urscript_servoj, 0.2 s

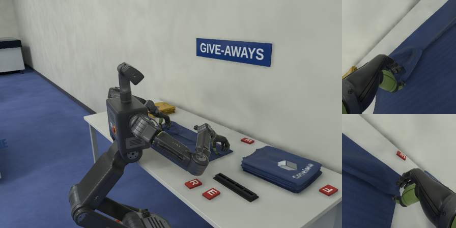R joints 51 48 -57 114 -147 69 -131, 525 -173 35, 16 3 -99, 97 19 16, 31, tips 15 24 124, 21 70 125, 4 70 125, -12 71 122, -28 73 109. L joints 63 88 -80 141 -141 62 -110, 366 303 38, 3 -1 -100, -100 -6 -3, 31, tips 15 -24 124, 21 -70 126, 4 -70 125, -13 -70 121, -27 -72 109. Torso joints 338. Base. Camera -341 -1462 828, 37 87 -34, 91 -41 -3
servoj([0.8820, 0.8392, -0.9997, 1.9948, -2.5590, 1.1977, -2.2902]) # right
rq_move(173) # right
set_thumb([0.015, 0.024, 0.124]) # right
set_index([0.021, 0.070, 0.125]) # right
set_middle([0.004, 0.070, 0.125]) # right
set_ring([-0.012, 0.071, 0.122]) # right
set_little([-0.028, 0.073, 0.109]) # right
servoj([1.1004, 1.5316, -1.3968, 2.4612, -2.4551, 1.0824, -1.9133]) # left
rq_move(174) # left
set_thumb([0.015, -0.024, 0.124]) # left
set_index([0.021, -0.070, 0.126]) # left
set_middle([0.004, -0.070, 0.125]) # left
set_ring([-0.013, -0.070, 0.121]) # left
set_little([-0.027, -0.072, 0.109]) # left
set_torso([0.338])
set_base([0.000, 0.000, 0.0000])

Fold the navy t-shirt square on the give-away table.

servoj([0.8792, 0.8439, -0.9993, 2.0039, -2.5602, 1.2000, -2.2864]) # right
rq_move(152) # right
set_thumb([0.015, 0.019, 0.124]) # right
set_index([0.021, 0.075, 0.125]) # right
set_middle([0.004, 0.074, 0.125]) # right
set_ring([-0.012, 0.075, 0.122]) # right
set_little([-0.028, 0.077, 0.109]) # right
servoj([1.0983, 1.5335, -1.3974, 2.4690, -2.4592, 1.0856, -1.9080]) # left
rq_move(153) # left
set_thumb([0.015, -0.019, 0.124]) # left
set_index([0.021, -0.074, 0.126]) # left
set_middle([0.004, -0.074, 0.125]) # left
set_ring([-0.013, -0.075, 0.121]) # left
set_little([-0.027, -0.077, 0.109]) # left
set_base([0.000, 0.000, -0.0001])
